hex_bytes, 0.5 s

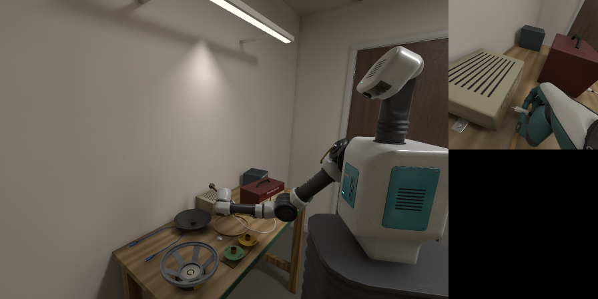R -5 621 1100, -32 91 28, 65 0 76, 1, tips 18 35 106, 19 56 108, 7 45 63, -10 43 56, -22 42 51. Base. Camera 646, 0 22 98, 100 0 0

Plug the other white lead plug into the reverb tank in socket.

8617FE82D800800800FFF800800800800800800800800800800800800800800800800800800
